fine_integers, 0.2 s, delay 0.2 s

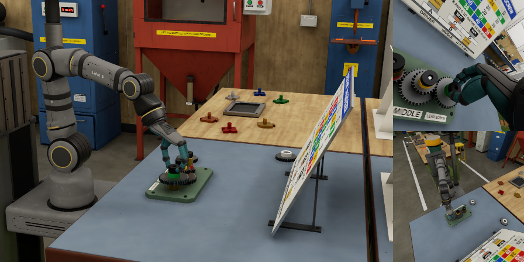R 422 -136 74, -2 1 -100, 94 -35 -2, 22, tips 13 25 103, 21 59 105, 5 60 104. Base. Camera 818 -1370 558, -25 92 -29, 96 27 1
42205,-13590,7418,-25692,-17776,159,2202,1268,2467,10341,2052,5864,10495,540,5993,10450,0,0,0

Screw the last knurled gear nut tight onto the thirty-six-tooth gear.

42401,-13733,7415,-31382,-2075,-57,631,1571,4874,9342,1857,4474,10093,446,4593,9951,-4,-22,0
